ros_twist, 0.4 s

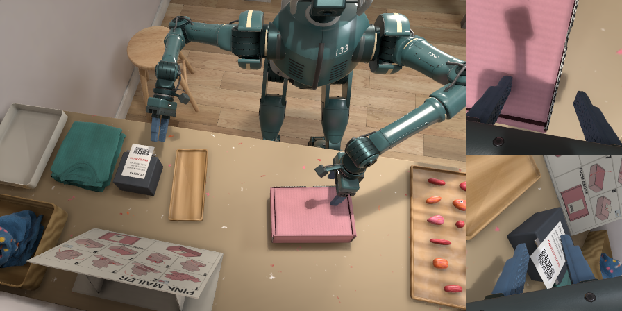R 366 -484 117, 86 -10 -50, 47 -20 86, 40. L 486 63 88, 10 -17 -98, -99 -7 -9, 76. Base. Camera 892 -121 1114, -43 -11 -90, -10 99 -7

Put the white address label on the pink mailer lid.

right_twist: {linear: {x: -0.090, y: -0.054, z: -0.013}, angular: {x: -0.27, y: -0.04, z: 0.12}}
right_gripper: {position: 0.040}
left_twist: {linear: {x: 0.000, y: 0.000, z: 0.000}, angular: {x: 0.00, y: 0.00, z: 0.00}}
left_gripper: {position: 0.076}
cmd_vel: {linear: {x: 0.000, y: 0.000}, angular: {z: 0.000}}
